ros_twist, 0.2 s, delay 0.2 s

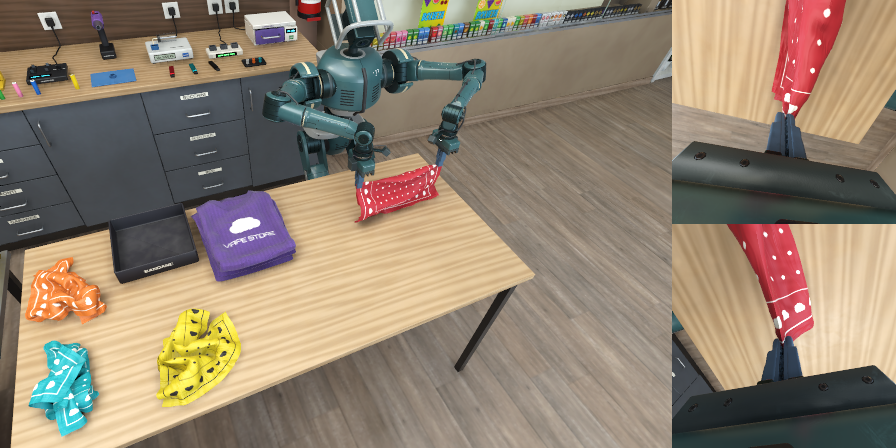R 482 -182 160, 2 -1 -100, 100 0 2, 2. L 484 173 161, 3 0 -100, -100 0 -3, 2. Base. Camera 1435 -786 1102, -61 34 -72, 43 90 6

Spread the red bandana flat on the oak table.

right_twist: {linear: {x: -0.073, y: -0.001, z: -0.078}, angular: {x: 0.02, y: -0.09, z: 0.00}}
right_gripper: {position: 0.000}
left_twist: {linear: {x: -0.072, y: 0.000, z: -0.080}, angular: {x: -0.04, y: -0.09, z: 0.00}}
left_gripper: {position: 0.000}
cmd_vel: {linear: {x: 0.000, y: 0.000}, angular: {z: 0.00}}
